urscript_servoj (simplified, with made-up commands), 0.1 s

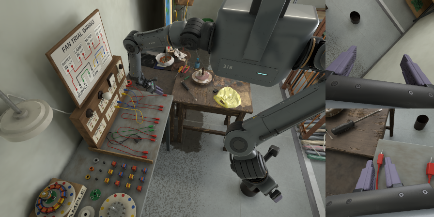R joints -16 76 -83 70 -22 42 135, -144 -507 50, -36 61 -71, 86 51 0, 24. L joints 120 -5 -140 89 -75 41 123, 457 152 387, -22 48 -85, 67 71 22, 94. Torso joints 607. Camera 771 -65 1040, -59 -28 -76, -39 92 -4
right: servoj([-0.2724, 1.3241, -1.4400, 1.2275, -0.3818, 0.7323, 2.3547])
right: rq_move(190)
left: servoj([2.0895, -0.0896, -2.4348, 1.5539, -1.3064, 0.7148, 2.1436])
left: rq_move(0)
set_torso([0.607])

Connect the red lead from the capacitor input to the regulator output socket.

right: servoj([-0.2652, 1.2852, -1.4492, 1.2207, -0.3921, 0.6834, 2.3293])
